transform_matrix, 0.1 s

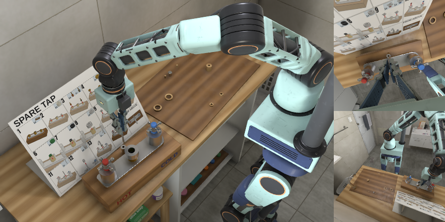R 416 376 194, 0 0 -100, -14 -99 0, 4. Base. Camera -144 858 1126, 40 -51 -76, -79 -61 -1
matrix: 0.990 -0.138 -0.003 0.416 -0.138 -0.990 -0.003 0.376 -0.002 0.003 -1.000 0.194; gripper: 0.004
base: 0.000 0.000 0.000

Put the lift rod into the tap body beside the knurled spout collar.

matrix: 0.990 -0.138 -0.001 0.416 -0.138 -0.990 0.004 0.379 -0.002 -0.004 -1.000 0.182; gripper: 0.000
